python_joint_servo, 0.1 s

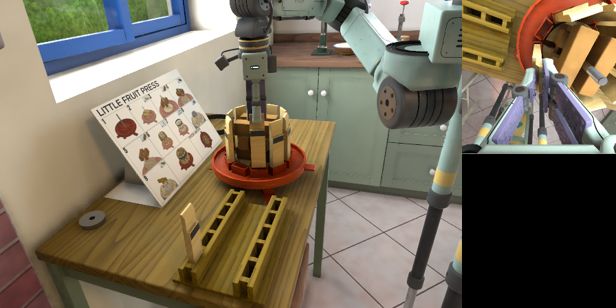R joints 66 112 -64 127 -57 96 49, 550 28 985, 0 -1 -100, 31 -95 1, 7. Torso joints 608. Base. Camera 329 721 1259, 35 -82 -46, -93 -36 -7
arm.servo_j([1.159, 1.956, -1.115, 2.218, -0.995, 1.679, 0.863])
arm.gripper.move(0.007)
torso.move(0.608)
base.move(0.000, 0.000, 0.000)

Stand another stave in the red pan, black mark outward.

arm.servo_j([1.160, 1.947, -1.132, 2.234, -1.012, 1.663, 0.867])
arm.gripper.move(0.000)
